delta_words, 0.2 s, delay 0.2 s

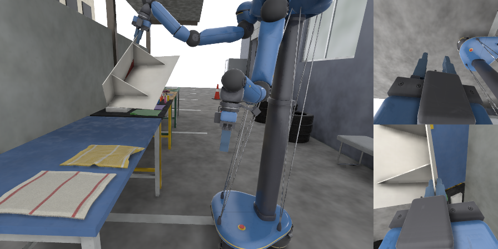R -298 -162 1249, -34 94 2, -94 -34 5, 7. L 138 247 648, -7 99 -7, 21 8 97, 40. Base. Camera 1232, 1 26 97, 100 -3 0

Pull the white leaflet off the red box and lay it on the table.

R right 1 up 1 away 3 tipaway 0 close 7 L up 1 away 2 tipaway 0 B500499500
